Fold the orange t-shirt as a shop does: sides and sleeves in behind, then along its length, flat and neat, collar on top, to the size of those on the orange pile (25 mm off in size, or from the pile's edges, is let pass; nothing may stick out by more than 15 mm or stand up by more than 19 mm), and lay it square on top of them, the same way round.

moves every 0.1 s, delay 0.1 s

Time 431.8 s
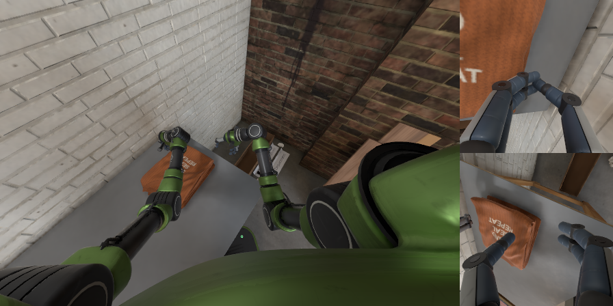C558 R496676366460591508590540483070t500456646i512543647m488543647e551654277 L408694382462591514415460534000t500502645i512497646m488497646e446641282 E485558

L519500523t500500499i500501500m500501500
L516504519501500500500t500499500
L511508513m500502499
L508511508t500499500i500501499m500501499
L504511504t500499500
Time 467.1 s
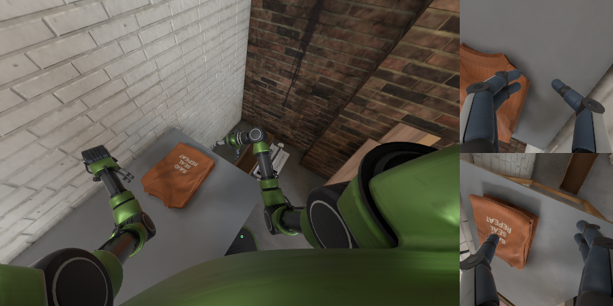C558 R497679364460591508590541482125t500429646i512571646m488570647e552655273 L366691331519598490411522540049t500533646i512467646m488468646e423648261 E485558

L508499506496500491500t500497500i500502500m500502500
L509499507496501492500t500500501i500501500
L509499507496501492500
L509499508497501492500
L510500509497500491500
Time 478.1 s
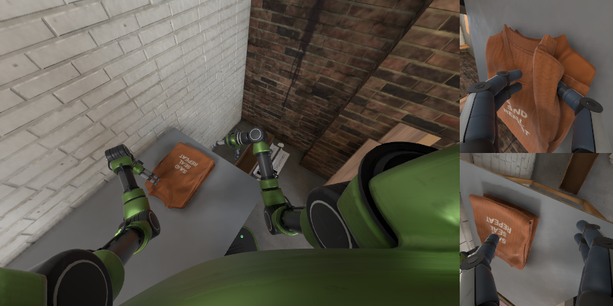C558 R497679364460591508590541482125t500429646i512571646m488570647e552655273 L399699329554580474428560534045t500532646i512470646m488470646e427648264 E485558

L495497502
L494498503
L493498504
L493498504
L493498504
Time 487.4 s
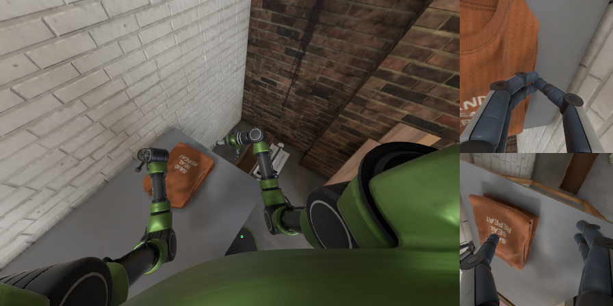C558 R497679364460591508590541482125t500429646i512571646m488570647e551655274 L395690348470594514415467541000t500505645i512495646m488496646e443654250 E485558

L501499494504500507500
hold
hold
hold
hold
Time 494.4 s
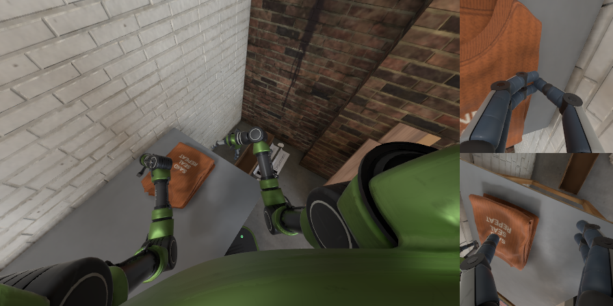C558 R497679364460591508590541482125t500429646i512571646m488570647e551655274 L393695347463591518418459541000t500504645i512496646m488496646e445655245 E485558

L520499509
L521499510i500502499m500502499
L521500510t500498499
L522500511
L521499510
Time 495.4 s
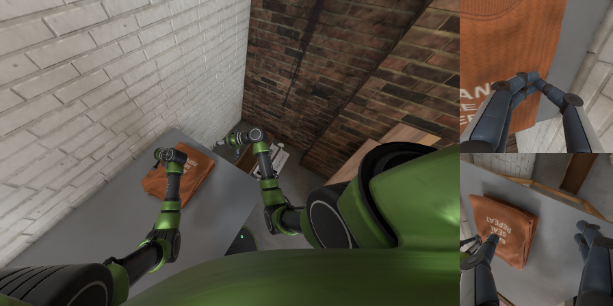C558 R497679364460591508590541482125t500429646i512571646m488570647e551655274 L409694355463591518418459541000t500504645i512496646m488496646e447654251 E485558

L512507508
L510511507
L507515505
L503517502
L500517501
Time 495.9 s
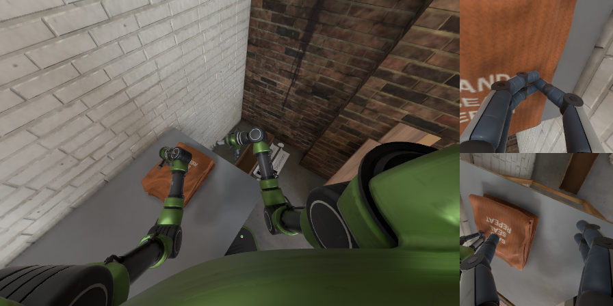C558 R497679364460591508590541482125t500429646i512571646m488570647e551655273 L413698358463591518418459541000t500504645i512496646m488496646e448653254 E485558

R500499499 L498516501
L495512503t500495498i500504498m500504498
L492508504t500492497i500506498m500506498
L491505504
L492503504t500493497i500505498m500506498
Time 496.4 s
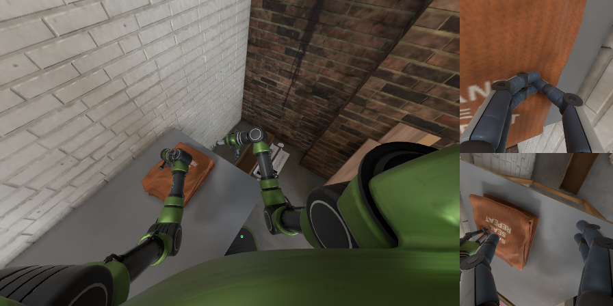C558 R497679364460591508590541482125t500429646i512571646m488570647e551655274 L411704360463591518418459541000t500503644i512497646m488497646e447653256 E485558

hold
L497501501
hold
Li500505498
hold
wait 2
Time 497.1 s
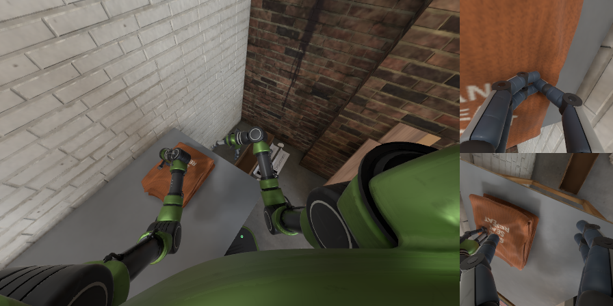C558 R497679364460591508590541482125t500429646i512571646m488570647e551655274 L410704361464591518418459541000t500503644i512497646m488497646e447652257 E485558

L499501499
L499503499
L499505499
L499506499
L499507499
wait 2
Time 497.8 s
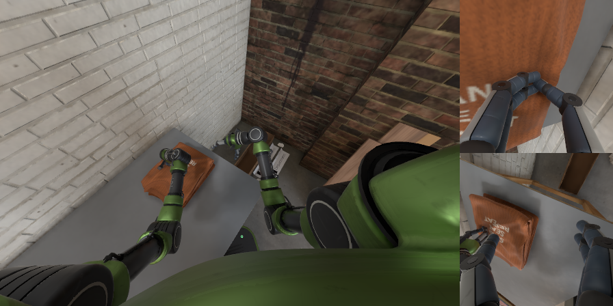C558 R497679364460591508590541482125t500429646i512571646m488570647e551655274 L409705361463591518418459541000t500503645i512498645m488498646e447652258 E485558

L499506499
L498507499
hold
L498507499
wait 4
L499499499
L498497499
L498491499
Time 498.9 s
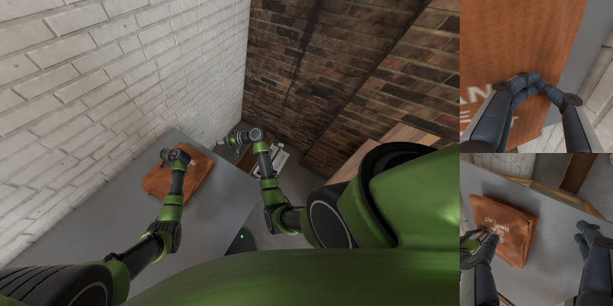C558 R497679364460591508590541482125t500429646i512571646m488570647e551655275 L409705361463591518418459541000t500504645i512498645m488499645e446652258 E485558

L498483499
L499476499
L500471498500499499500
L502470498498499497500
L504471497497498494500
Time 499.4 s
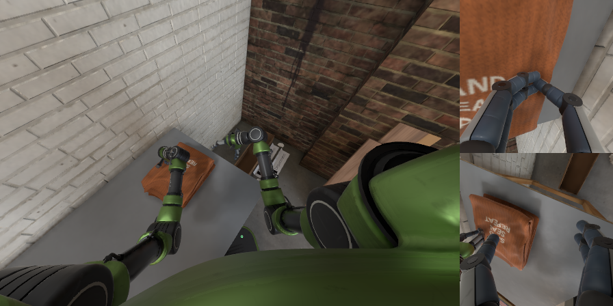C558 R497679364460591508590541482125t500429646i512571646m488570647e552655273 L410699361464591518418460541000t500503645i512497646m488498646e447652257 E485558

L507473496495498491500
L511475493495498490500t500497499i500502499m500502499
L516476491495498489500
L521477488495498489500
L526478486495498489500t500498499i500501499m500501499
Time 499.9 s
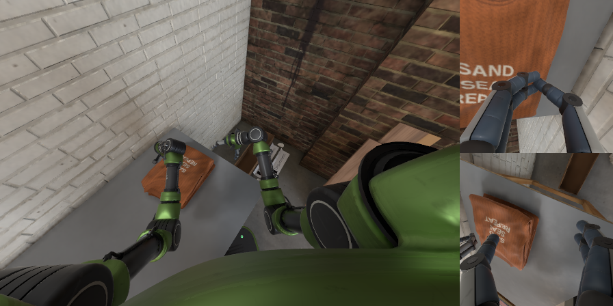C558 R497679364460591508590541482125t500429646i512571646m488570647e551655273 L413689359473596512413471540000t500504645i512497646m488497646e447652259 E485558

L529480483494498489500t500499500i500499500m500501500
L530483483495498489500i500501500
L529486484495498490500i500501500
L524490486496499492500t500499500i500501500m500501500
L519493489497499494500t500501500m500500499
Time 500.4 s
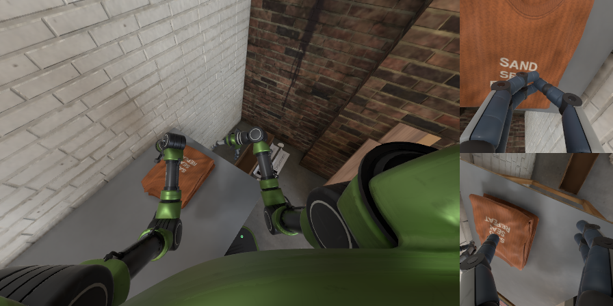C558 R497679364460591508590541482125t500429646i512571646m488570647e551655273 L424681353487599506409486539000t500504645i512496647m488496647e448651260 E485558

L512496492
hold
Lt500499500
Lt500498499i500502499m500502499
hold
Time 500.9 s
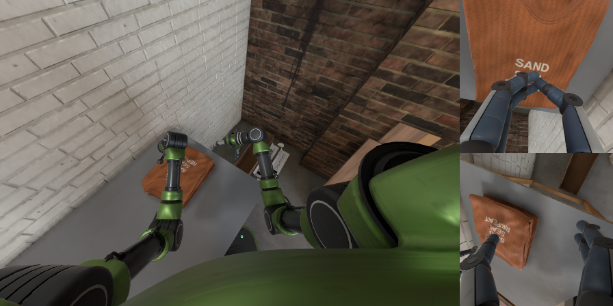C558 R497679364460591508590541482125t500429646i512571646m488570647e551655274 L429680350492600503408492539000t500505645i512496647m488496646e448652259 E485558

Lm500501500
Lm500502500
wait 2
Li500501500
Lt500499500m500500499
L499499497
L497499494
L494498489m500501500
L491498484
L488497479
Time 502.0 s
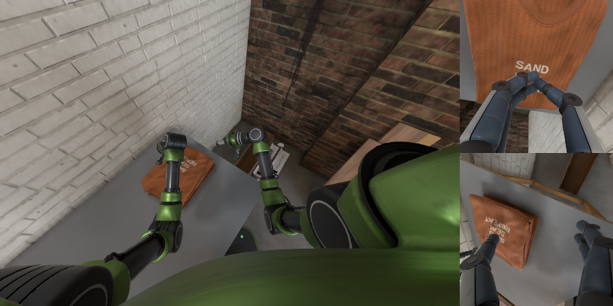C558 R497679364460591508590541482125t500429646i512571646m488570647e551655273 L428679348492600503408492539000t500504645i512496647m488496646e448652258 E485558

L486496474500501500500
L485496472
L485496473
L487497476
L490498481
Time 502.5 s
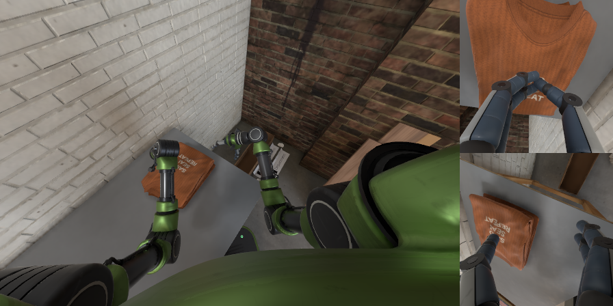C558 R497679364460591508590541482125t500429646i512571646m488570647e551655274 L422678339492600503408492539000t500504645i512496647m488496647e447654251 E485558

L493498487
L496499492
hold
hold
hold
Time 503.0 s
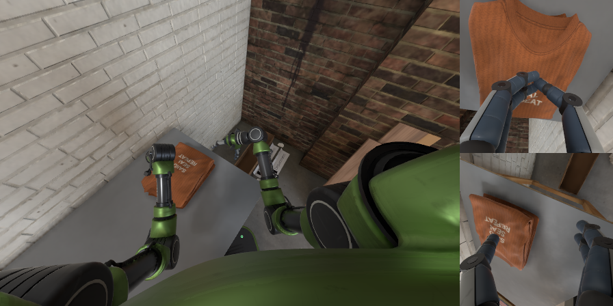C558 R497679364460591508590541482125t500429646i512571646m488570647e551655274 L420678335492600503408492539000t500504645i512496647m488496647e447655246 E485558

hold
hold
L500499499501500500500
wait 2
L499499497
L497499494
L494500489
L491500483
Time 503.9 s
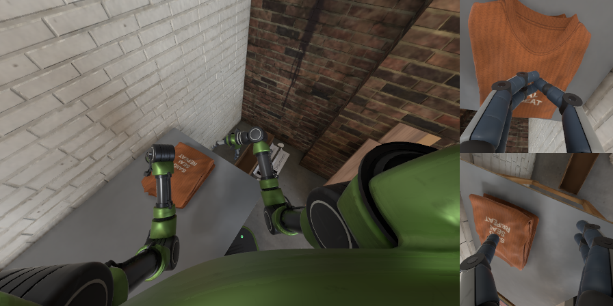C558 R497679364460591508590541482125t500429646i512571646m488570647e551655274 L420678335492600504408492539000t500504645i512496647m488496647e447655246 E485558

L488500478
L485499474500500501500
L484499472
L485499473
L487500477
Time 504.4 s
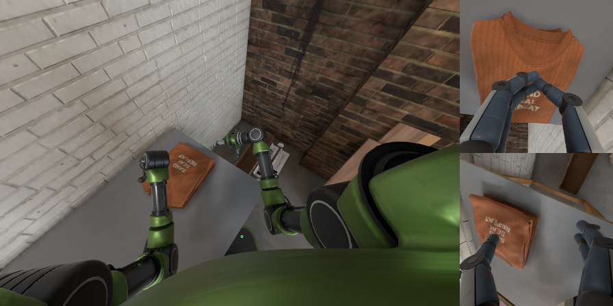C558 R497679364460591508590541482125t500429646i512571646m488570647e551655274 L415678327492600504409491539000t500504645i512496647m488496647e447656239 E485558

L490500482
L493500488
hold
L499500496
hold
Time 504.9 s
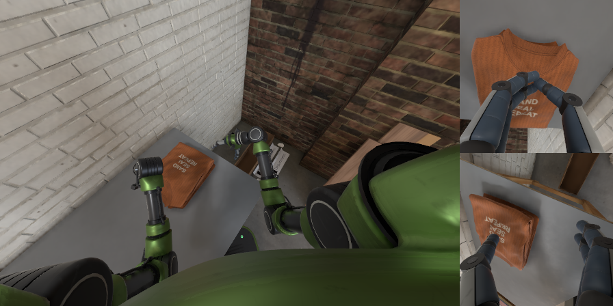C558 R497679364460591508590541482125t500429646i512571646m488570647e551655274 L411678321492600504409491539000t500504645i512496647m488496647e447656233 E485558

hold
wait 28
L502500502501500501500
L504501505502500502500
L507504510502500504500
L510506514503500506500
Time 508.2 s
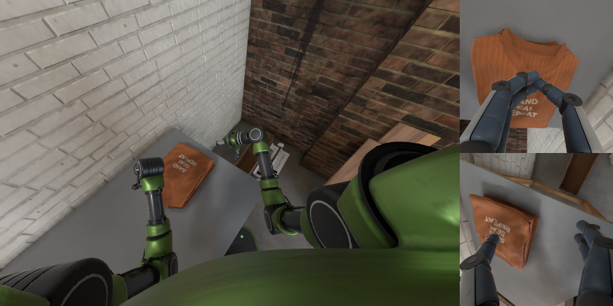C558 R497679364460591508590541482125t500429646i512571646m488570647e551655274 L412678321491599504409490539000t500504645i512496647m488496647e447656233 E485558

L512509518503500507500
L513510520504500509500
L513513519504500509500
L512514518505500510500
L511515516505500509500
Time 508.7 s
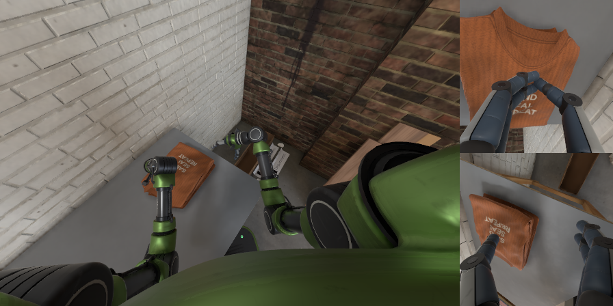C558 R497679364460591508590541482125t500429646i512571646m488570647e551655274 L416682329480598509410478538000t500504645i512496647m488496647e447656234 E485558

L510516514505500509500
L508517511504500509500
L507518509504500509500
L505519505504500509500
L503520503504500508500
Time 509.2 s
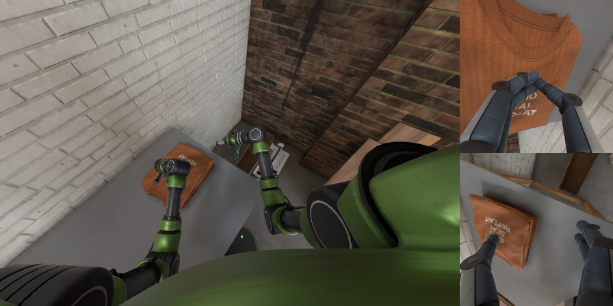C558 R497679364460591508590541482125t500429646i512571646m488570647e551655274 L419689334468594514414465537000t500504645i512496647m488496647e448656235 E485558

L502521501
L501522500
L500522499
L500520498
L500516499
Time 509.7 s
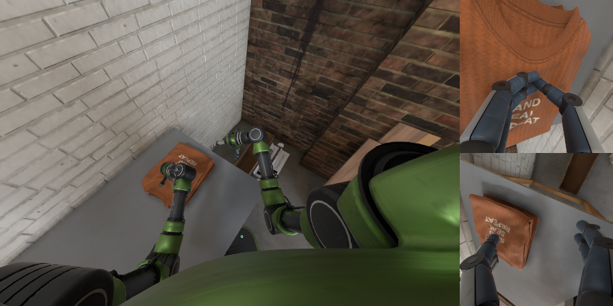C558 R497679364460591508590541482125t500429646i512571646m488570647e551655274 L419697335463591516416459535000t500504645i512496647m488496647e448656233 E485558

L500512499t500496498i500504498m500505498
Lt500492496i500506497m500507497
Li500507497m500508497
Lm500507497
hold
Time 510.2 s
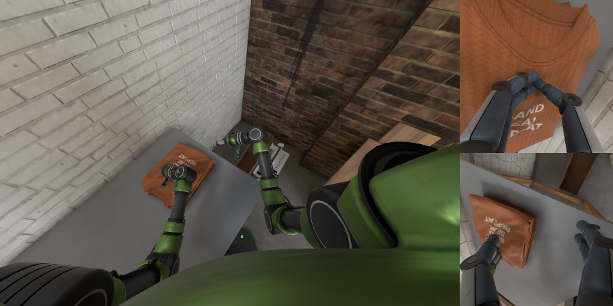C558 R497679364460591508590541482125t500429646i512571646m488570647e551655274 L419701335463591516416459535000t500503645i512497646m488498646e448656233 E485558

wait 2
L500500499
L500503499
L500506499
L500508499
L500509499
L500509499
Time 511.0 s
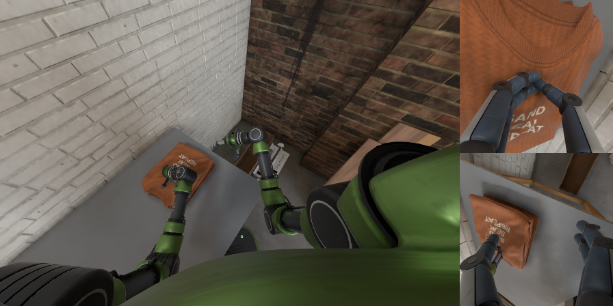C558 R497679364460591508590541482125t500429646i512571646m488570647e551655274 L419703335463591517416459535000t500503645i512497646m488498646e448656233 E485558

L500509499
L500510499
L500510499
hold
Li500504498
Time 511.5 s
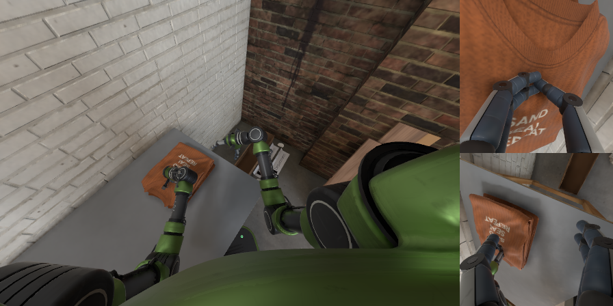C558 R497679364460591508590541482125t500429646i512571646m488570647e551655274 L419705335463591517416459535000t500504645i512499645m488500645e448656234 E485558

hold
L498508499t500491496
hold
L498508499
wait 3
L499500500
L498499500
L498493499
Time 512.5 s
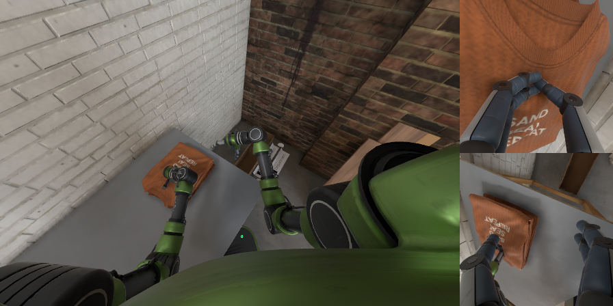C558 R495680364460591508589541481125t500429646i512571646m488570647e548656274 L417706336463591517416459536000t500504645i512499645m488500645e444657234 E485558

L499486499
L500479498
L501473497
L502473496
L502477495
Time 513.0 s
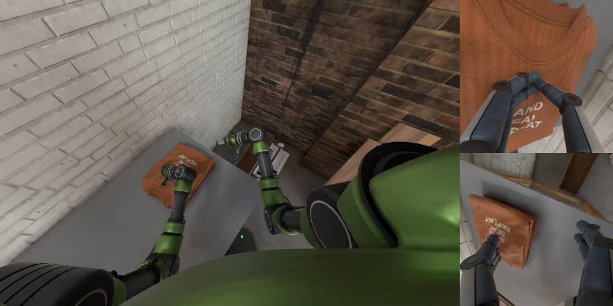C558 R497679364460591508590541482125t500429646i512571646m488570647e551655274 L420699334463591517416459536000t500503645i512498646m488498646e448656233 E485558

L502483494
L502489493
L505494488499500500500t500498500i500501500m500500499
L507496483t500499500i500501500m500499500
L510498476t500501500i500499500m500499500
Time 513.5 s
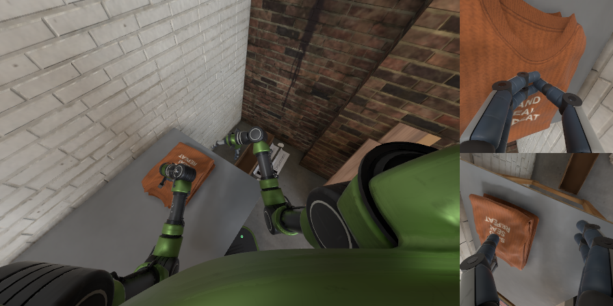C558 R497679364460591508590541482125t500429646i512571646m488570647e551655274 L421693332463591516416459536000t500504645i512497646m488497646e448656231 E485558

L512499472t500501500m500499500
L513499471499500500500
L512500473t500499500i500501500m500501500
L509501480
L506503487m500501500
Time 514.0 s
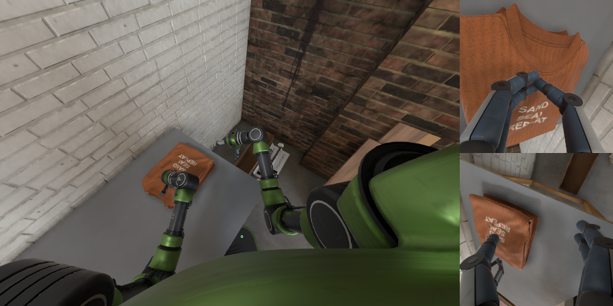C558 R497679364460591508590541482125t500429646i512571646m488570647e551655274 L425693322463591515416460536000t500504645i512496646m488496646e446656223 E485558

L503511492t500500499m500500499
L502518495t500501500i500500499m500499500
L501521496
L502520496t500499499i500501499m500501500
L502516496t500498499
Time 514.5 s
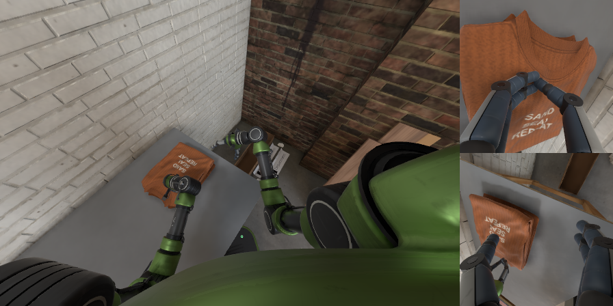C558 R497679364460591508590541482125t500429646i512571646m488570647e551655274 L426698319463592515416460536000t500505645i512496646m488496646e446656220 E485558

L503512496
Lt500496499i500503499m500504499
Lt500493497i500506498m500507498
Lt500492497
Li500506498m500507497
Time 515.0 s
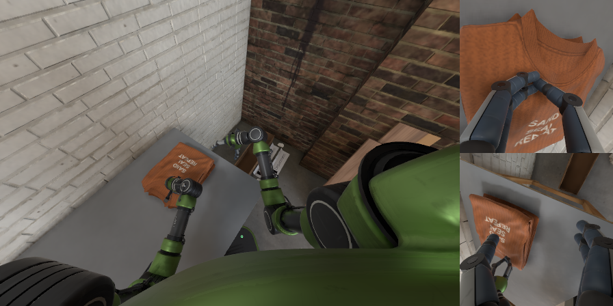C558 R497679364460591508590541482125t500429646i512571646m488570647e551655274 L427702318463592515416460536000t500503645i512497646m488498647e445656219 E485558

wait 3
L500501499
L500503499
L500506499
L500508499
L500509499
L500509499
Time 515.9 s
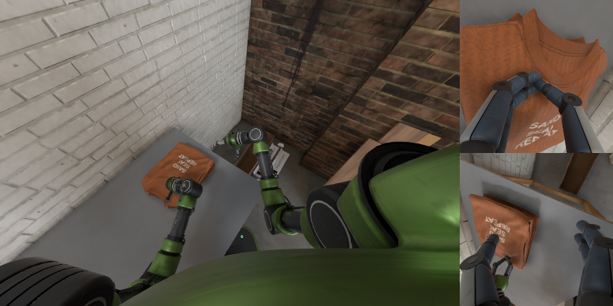C558 R497679364460591508590541482125t500429646i512571646m488570647e551655274 L427703318463592515416460536000t500503645i512497646m488498646e445656219 E485558

L500509499
L500510499
L500511499
L499509499
hold
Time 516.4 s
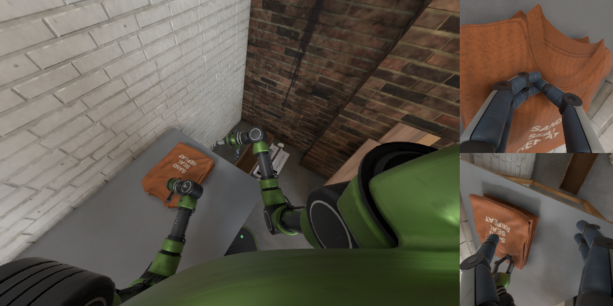C558 R497679364460591508590541482125t500429646i512571646m488570647e551655274 L427706319463591516416459536000t500504645i512499645m488500645e445656220 E485558

L498507499m500503499
hold
hold
L498508499
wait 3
L499500500
L498498499
L498492500
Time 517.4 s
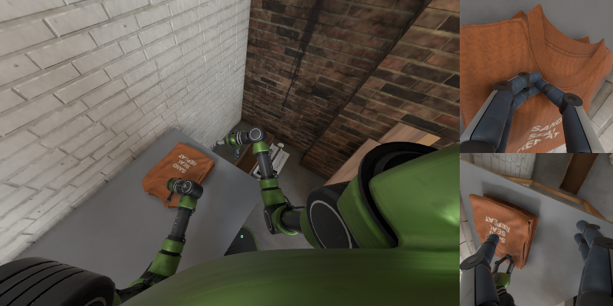C558 R495680364460591508589541481125t500429646i512571646m488570647e548656274 L425706320463591516416460537000t500504645i512499645m488500645e442657220 E485558

L499485500
L500477500
L501472500
L502473501
L502476503
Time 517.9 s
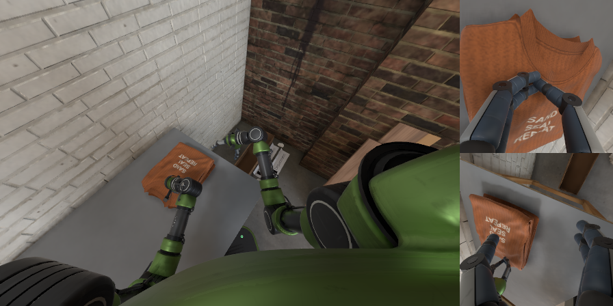C558 R497679364460591508590541482125t500429646i512571646m488570647e551655274 L427699319463592515416460536000t500503645i512498646m488498646e445656219 E485558

L502482503
L502487505
L505492509t500501500i500499500m500499500
L507496514
L511498519m500499500
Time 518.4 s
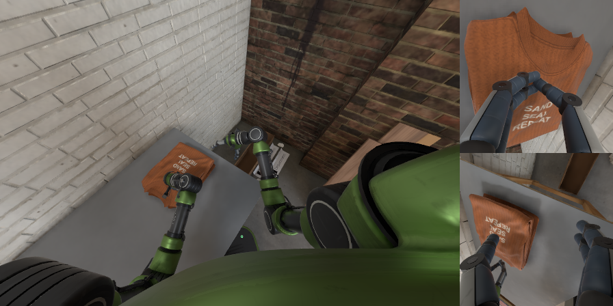C558 R497679364460591508590541482125t500429646i512571646m488570647e551655274 L429693321463592515416460536000t500504645i512497646m488497646e446656221 E485558

L513500524
L514500526
L513500525
L510501518
L506504511
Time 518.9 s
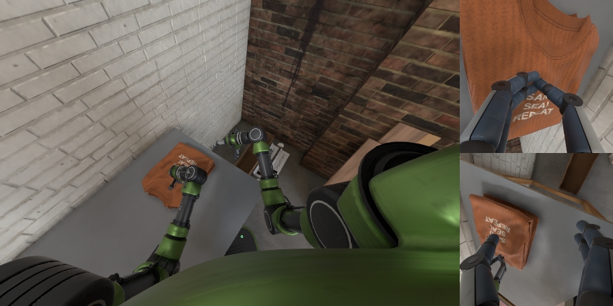C558 R497679364460591508590541482125t500429646i512571646m488570647e551655274 L433693330463592515416460536000t500504645i512496646m488497646e448656231 E485558

L503511505
L502518501
L502521499
L503520497
L504516496
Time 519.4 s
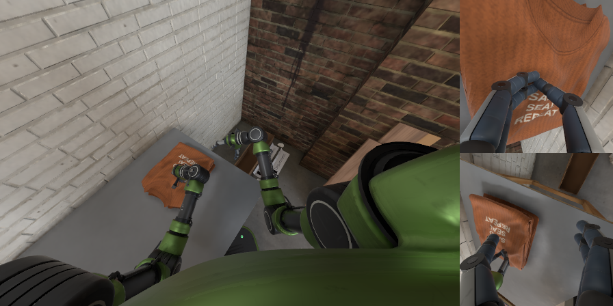C558 R497679364460591508590541482125t500429646i512571646m488570647e551655274 L435698332463592515416460536000t500504645i512496646m488497646e449656234 E485558

L504511496t500496499i500503499m500503499
L503506497t500493497i500505498m500506498
Lt500491496i500506497m500507497
Lt500492496
hold
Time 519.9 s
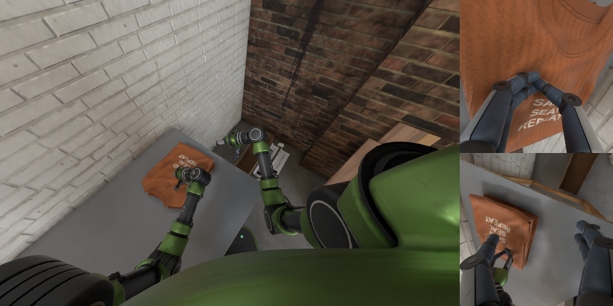C558 R497679364460591508590541482125t500429646i512571646m488570647e551655274 L436702332463592515416460536000t500503645i512497646m488498646e449656233 E485558

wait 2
L501501499
L501503499
L500506499
L500508499
L500509499
L500509499
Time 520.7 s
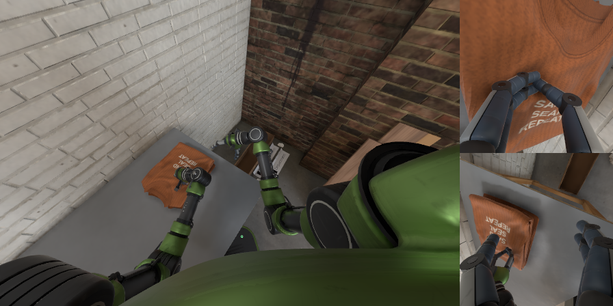C558 R497679364460591508590541482125t500429646i512571646m488570647e551655274 L436703332463592515416460536000t500503644i512497646m488498646e449656234 E485558

L500510499
L500510499
L499510499
L499508499
hold
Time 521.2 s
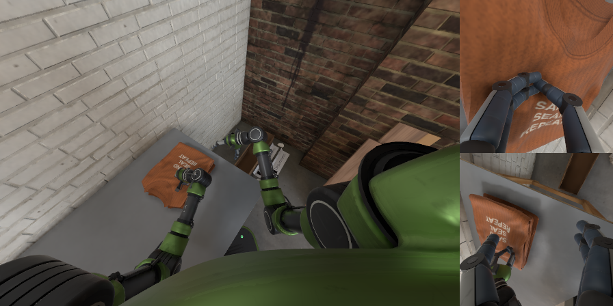C558 R497679364460591508590541482125t500429646i512571646m488570647e551655274 L436706332463591516416459536000t500504645i512499645m488500645e448656234 E485558

L498507499
hold
hold
L498508499
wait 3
L499499499
L498497499
L498491499
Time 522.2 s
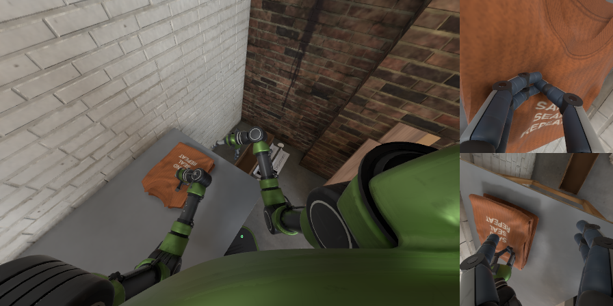C558 R495680364460591508589541481125t500429646i512571646m488570647e548656274 L434706333463591516416460537000t500504645i512500644m488500645e445657235 E485558

L499484499
L501476499
L502471500
L502472501t500493497i500505498
L503477501
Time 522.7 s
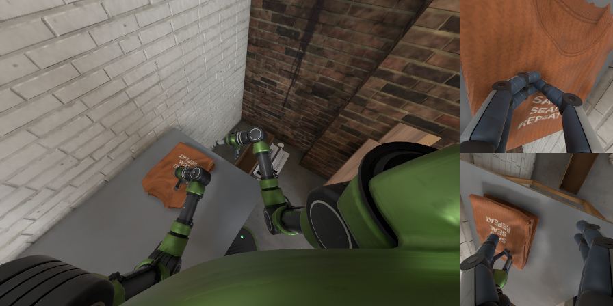C558 R497679364460591508590541482125t500429646i512571646m488570647e551655274 L436699332463592515416460536000t500503644i512498646m488498646e449656233 E485558

L504484502
L506490504
L511494508t500499500i500501500m500501500
L517497512
L523498515t500501500i500499500m500499500
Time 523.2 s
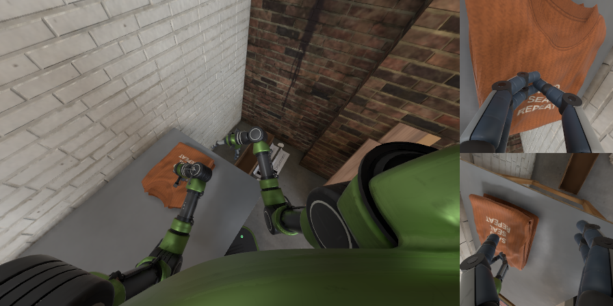C558 R497679364460591508590541482125t500429646i512571646m488570647e551655274 L438693333463592515416460536000t500503645i512497646m488498646e449656236 E485558

L525499517501501500500t500501500m500499500
L521500514t500501500m500499500
L515503510t500500499i500501500
L508510505
L504518502
